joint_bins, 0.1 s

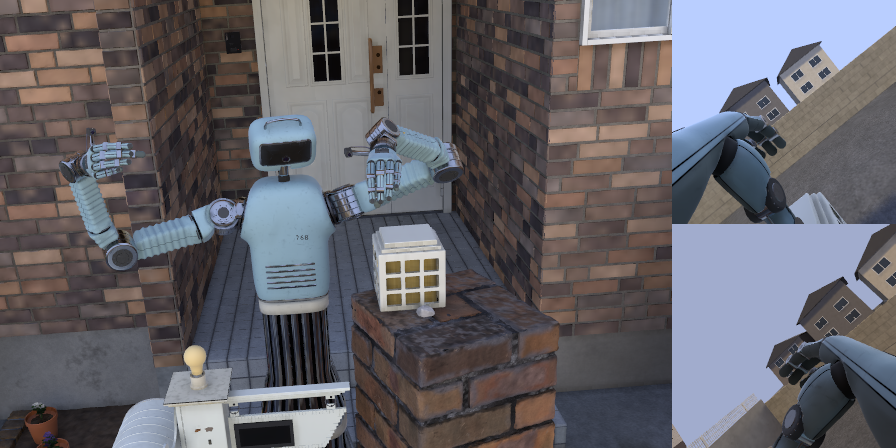R joints 34 72 45 94 -63 70 -118, 367 -341 1738, -2 100 -3, 95 3 32, 108, tips 16 23 126, 25 155 127, 7 155 127, -11 156 122, -28 156 103. L joints 104 99 -59 119 80 -63 50, 488 232 1610, 38 -6 -92, -92 10 -38, 108, tips 16 -15 122, 25 -163 123, 7 -163 123, -11 -164 118, -28 -163 96. Torso joints 638. Camera 2030 88 2122, -94 3 -34, 5 100 -6

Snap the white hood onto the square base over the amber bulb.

128 128 128 128 128 128 128 255 128 128 128 128 128 128 128 128 128 128 128 128 128 128 128 128 127 128 118 132 118 119 255 128 128 128 128 128 128 128 128 128 128 128 128 128 128 128 128
